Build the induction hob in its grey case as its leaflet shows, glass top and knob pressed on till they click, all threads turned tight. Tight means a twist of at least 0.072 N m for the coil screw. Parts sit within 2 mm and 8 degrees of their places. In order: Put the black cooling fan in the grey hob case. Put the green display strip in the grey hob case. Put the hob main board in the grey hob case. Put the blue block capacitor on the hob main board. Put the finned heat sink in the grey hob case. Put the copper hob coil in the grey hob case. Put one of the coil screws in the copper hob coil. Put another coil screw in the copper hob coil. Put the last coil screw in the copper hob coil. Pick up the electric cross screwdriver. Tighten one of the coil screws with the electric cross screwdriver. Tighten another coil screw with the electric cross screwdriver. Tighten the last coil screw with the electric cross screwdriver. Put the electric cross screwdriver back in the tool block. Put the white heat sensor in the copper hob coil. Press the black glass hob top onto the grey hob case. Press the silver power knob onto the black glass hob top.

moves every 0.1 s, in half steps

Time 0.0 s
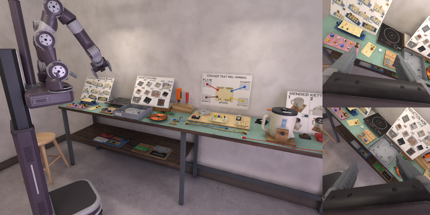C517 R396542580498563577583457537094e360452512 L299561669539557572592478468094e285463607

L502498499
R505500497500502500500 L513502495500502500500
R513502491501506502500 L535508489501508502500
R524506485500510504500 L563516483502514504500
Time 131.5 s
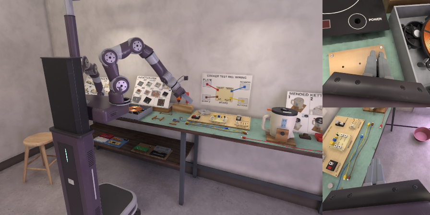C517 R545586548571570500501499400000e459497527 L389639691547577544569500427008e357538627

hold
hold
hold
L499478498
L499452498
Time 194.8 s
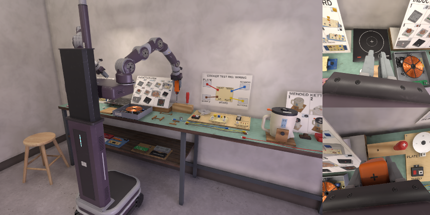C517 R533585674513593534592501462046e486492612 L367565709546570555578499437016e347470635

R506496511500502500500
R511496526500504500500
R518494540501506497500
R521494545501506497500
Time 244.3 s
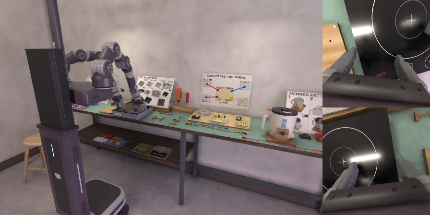C517 R450631655518588544590504456094e428523592 L405632664528596508567487427094e369515635

R509502500 L492504497493508495500
R515494499 L486494498
R514474497 L486476498
R504456495 L492458497
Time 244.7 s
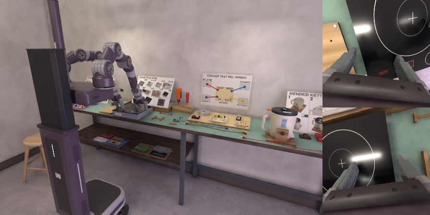C517 R452629656515588544590506457094e430521591 L403631665530595504564483425094e367514636

R499452494 L495454496
R500462496 L496460497
R501478497 L499478498
hold
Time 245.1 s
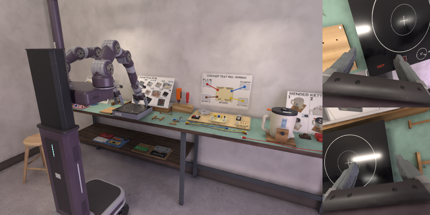C517 R452621655516588545590506457094e430514591 L402623664530595505564483425094e366507635

R499500498
hold
hold
hold
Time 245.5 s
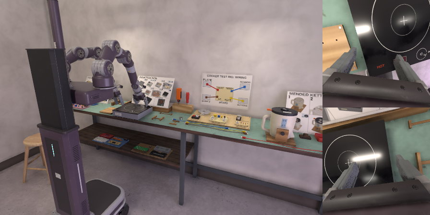C517 R452622655515588544590506457094e430514591 L403623664530595504564483425094e366507635

L496498497
R497498499
hold
hold
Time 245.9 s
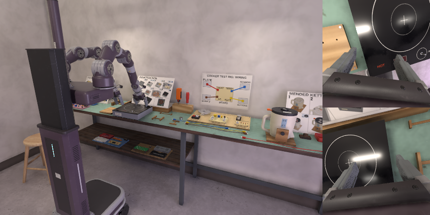C517 R452621655515588544590506457094e430514591 L402623664530595504564483425094e366507635

hold
R520496490500506500468 L482486500504498498500
R545492483501510497500 L464470505507496496500
R575488475502516495500 L446452508511496494500
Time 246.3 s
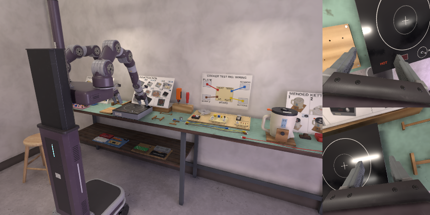C517 R458621653518588544588505453062e432513590 L398619666532595508565485425094e363504634

R594484469503522494500 L433440510514494493500
R606482465505526493500 L422432511516492492500
R610482464504526491500 L419430513517492494500
R610484464504526491500 L417430514517492494500
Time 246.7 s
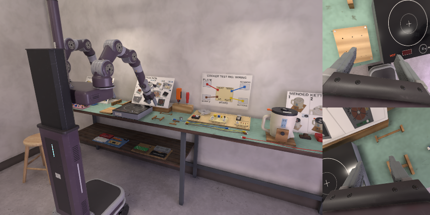C517 R481617647530585542578503438062e440513586 L382605669537591521568489427094e348493627

R611484463503526492500 L417430514516492492500
R611482463503526492500 L417428514516492492500
R610482464503526492500 L418428515516492492500
R611482463504526491500 L418428515517492494500
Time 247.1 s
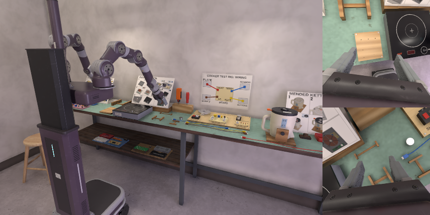C517 R504614639542583537566501425062e450513583 L365590673541584534572493430094e334484617

R611482463504526491500 L418428515517492494500
R610482461504526491500 L418428515518492491500
R609482462504528491500 L418428515518492491500
R606482465504526491500 L421430514516492492500
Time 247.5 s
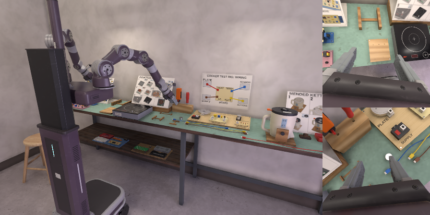C517 R527611632553579531550500414062e461515581 L348575676544576547575497434094e324477607

R596482468503524492500 L428436513514492493500
R577486474502518495500 L443450512511494494500
R553490481502512495500 L461464507507496496500
R527492491 L479480502
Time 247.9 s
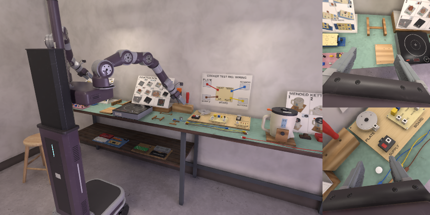C517 R541609627558577525540500409062e468517580 L338566679545571554578499437094e319473602

R510494497501504497500
hold
hold
hold
hold
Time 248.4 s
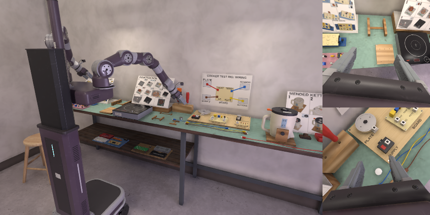C517 R542609627559577525539499408062e468517580 L338566679545571554578499437094e319473602

R497496499
hold
hold
hold
R499502498 L499504498
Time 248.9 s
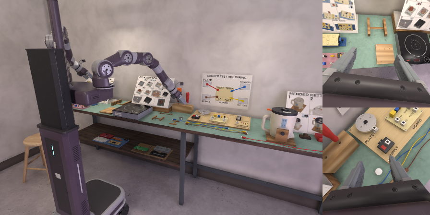C517 R542609627559577525539499408062e468517580 L337566679545571554578499437094e319473602

R499514498 L499516498
R499526498 L497526499e496514518
Le497508515
R497504499
